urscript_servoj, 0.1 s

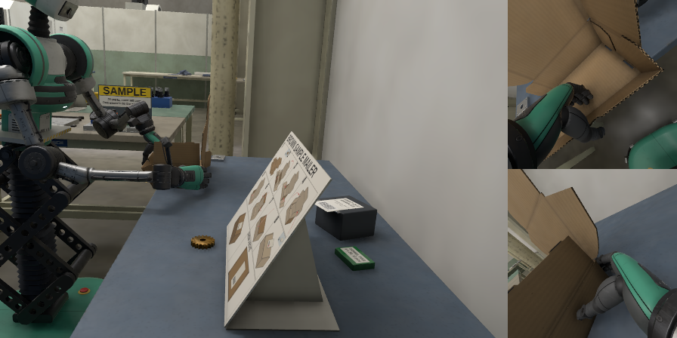R joints 22 13 -3 75 87 -68 -5, 524 -85 853, -25 92 -31, 96 26 0, 96, tips 12 -9 123, 21 106 124, 4 105 125, -12 104 122, -28 102 103. L joints 25 25 -47 120 13 -96 49, 390 45 825, -19 1 -98, -98 7 19, 64, tips 15 -13 125, 20 -95 125, 4 -89 125, -12 -96 122, -28 -97 106. Torso joints 269. Base. Camera 660 -1420 1232, 6 96 -26, 100 -5 6
servoj([0.3805, 0.2247, -0.0493, 1.3067, 1.5270, -1.1943, -0.0799]) # right
rq_move(0) # right
set_thumb([0.012, -0.009, 0.123]) # right
set_index([0.021, 0.106, 0.124]) # right
set_middle([0.004, 0.105, 0.125]) # right
set_ring([-0.012, 0.104, 0.122]) # right
set_little([-0.028, 0.102, 0.103]) # right
servoj([0.4397, 0.4306, -0.8264, 2.0945, 0.2260, -1.6708, 0.8590]) # left
rq_move(85) # left
set_thumb([0.015, -0.013, 0.125]) # left
set_index([0.020, -0.095, 0.125]) # left
set_middle([0.004, -0.089, 0.125]) # left
set_ring([-0.012, -0.096, 0.122]) # left
set_little([-0.028, -0.097, 0.106]) # left
set_torso([0.269])
set_base([0.000, 0.000, 0.0000])

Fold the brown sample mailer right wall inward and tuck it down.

servoj([0.3717, 0.2197, -0.0531, 1.3207, 1.5207, -1.1849, -0.0711]) # right
rq_move(41) # right
set_thumb([0.015, -0.004, 0.125]) # right
set_index([0.021, 0.102, 0.126]) # right
set_middle([0.004, 0.102, 0.126]) # right
set_ring([-0.012, 0.101, 0.122]) # right
set_little([-0.028, 0.100, 0.105]) # right
servoj([0.4605, 0.3986, -0.8118, 2.0114, 0.2996, -1.7127, 0.8272]) # left
rq_move(76) # left
set_thumb([0.014, -0.002, 0.124]) # left
set_index([0.021, -0.087, 0.126]) # left
set_middle([0.004, -0.090, 0.125]) # left
set_ring([-0.012, -0.091, 0.122]) # left
set_little([-0.028, -0.092, 0.108]) # left
set_torso([0.268])
set_base([0.000, 0.000, 0.0001])
